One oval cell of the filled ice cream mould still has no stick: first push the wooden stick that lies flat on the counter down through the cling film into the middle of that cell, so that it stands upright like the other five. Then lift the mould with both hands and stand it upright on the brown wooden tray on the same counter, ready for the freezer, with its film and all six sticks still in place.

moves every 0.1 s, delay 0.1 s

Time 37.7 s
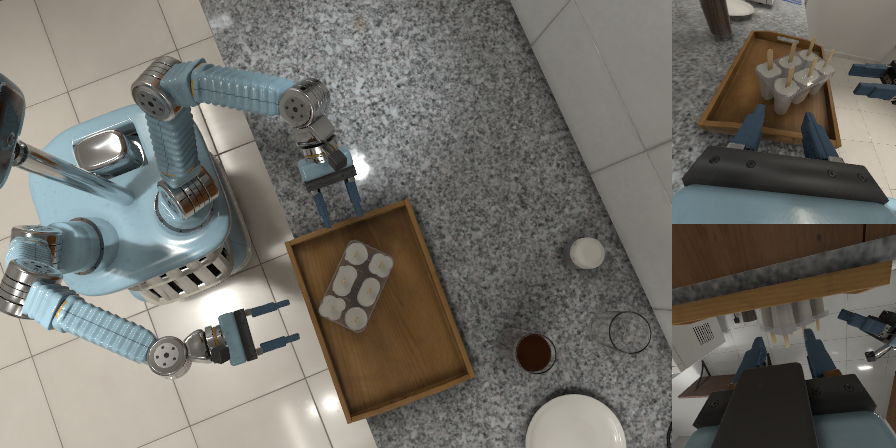C584 R479757230594517529471500596055e351758245 L504752278530549418406500466052e415754343

hold
hold
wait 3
R498498501
hold
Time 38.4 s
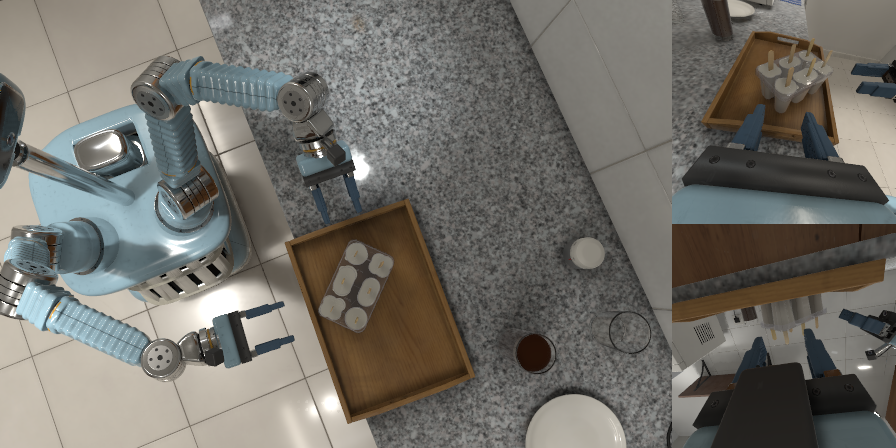C584 R478756229594517529471500596055e350757245 L504751279530549418406500466052e415754343

hold
hold
hold
hold
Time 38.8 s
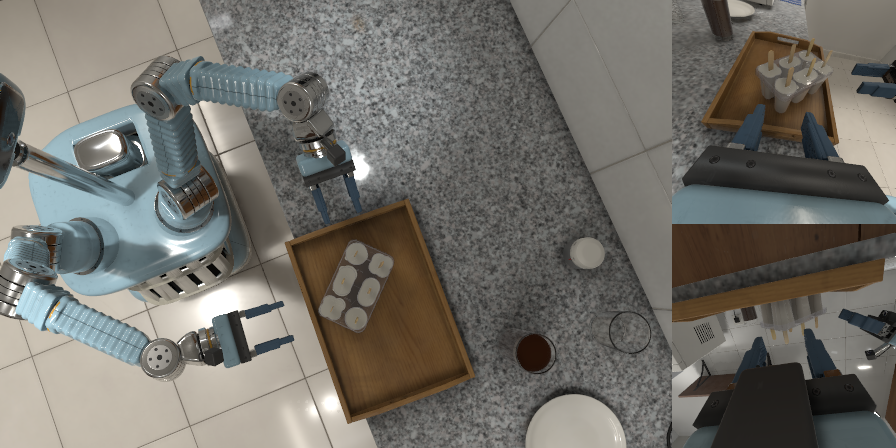C584 R478756230594517529471500596055e350757245 L504751279530549418406500466052e415754343

hold
hold
hold
hold
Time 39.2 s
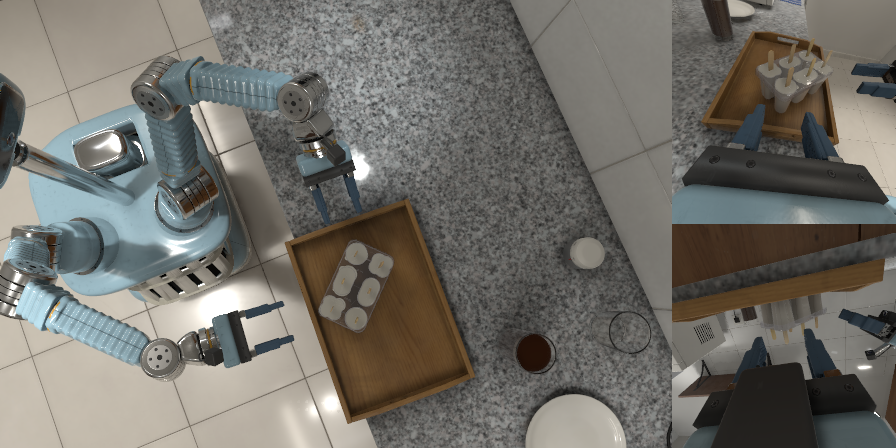C584 R478756230594517529471500596055e350757245 L504751279530549418406500466052e415754343

done
